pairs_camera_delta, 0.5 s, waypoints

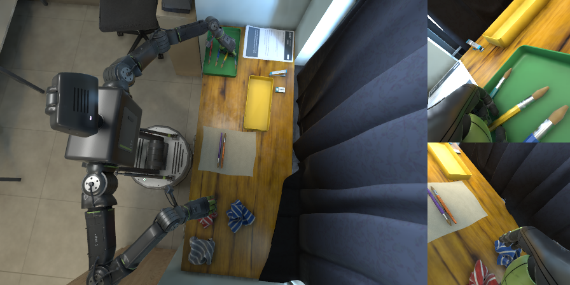R -60 263 937, -1 20 98, 96 -27 6, 96, tips 15 -12 123, 21 106 124, 4 106 125, -13 107 122, -28 104 102. L 83 -534 1303, 1 19 98, -92 -38 9, 9, tips 17 -30 106, 18 -65 107, 6 -43 74, -10 -40 67, -21 -39 60. Base. Camera 1922, 0 -20 -98

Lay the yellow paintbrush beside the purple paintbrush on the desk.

R: position x=+0 y=+0 z=+0 | L: position x=+0 y=+0 z=+1 grip=-7 thumb thumb_x=+0 thumb_y=-5 thumb_z=+0 index index_x=+0 index_y=+6 index_z=+0 middle middle_x=+0 middle_y=+0 middle_z=+0 ring ring_x=+0 ring_y=+0 ring_z=+0 little little_x=+1 little_y=+0 little_z=+0 | base forward=+0 left=+0 turn_left=+0.0
